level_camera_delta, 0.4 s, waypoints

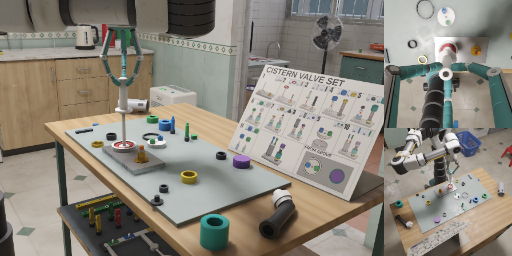R -185 210 1043, 0 100 2, 11 2 -99, 17, tips 0 -18 199, 11 6 199, -14 8 199. Base. Camera 1240, 1 31 95, 100 -3 0

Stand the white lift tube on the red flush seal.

R500552500500500500485t500510497i490490495m510494496 B500500500
